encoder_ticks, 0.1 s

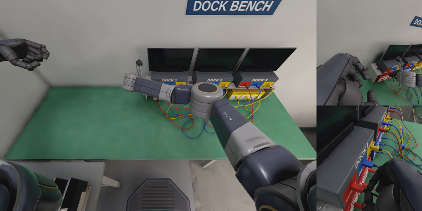R joints -16 73 -88 41 35 -98 160, 620 4 946, 52 1 -86, 1 -100 -1, 0, tips 17 37 107, 19 53 109, 7 44 74, -10 40 66, -22 39 59. L joints 67 72 -35 62 107 -103 9, 479 386 1227, -16 -82 -56, -98 19 0, 12, tips 18 -28 107, 17 -66 108, 6 -43 74, -10 -40 66, -21 -39 59. Torso joints 643. Base. Head 0 54. Camera 107 3 1495, 59 0 -81, 0 -100 0
1862,2875,1047,2519,2441,929,3873,0,17,37,107,19,53,109,7,44,74,-10,40,66,-22,39,59,2808,2870,1650,2752,3266,878,2147,12,18,-28,107,17,-66,108,6,-43,74,-10,-40,66,-21,-39,59,643,0,0,2048,2049,2662

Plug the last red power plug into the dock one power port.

1853,2874,1053,2495,2444,936,3874,0,18,41,106,20,49,107,6,44,73,-10,40,65,-21,39,59,2806,2870,1649,2749,3266,878,2146,12,18,-28,107,18,-66,108,6,-44,74,-10,-40,66,-21,-40,59,643,0,0,2048,2047,2661
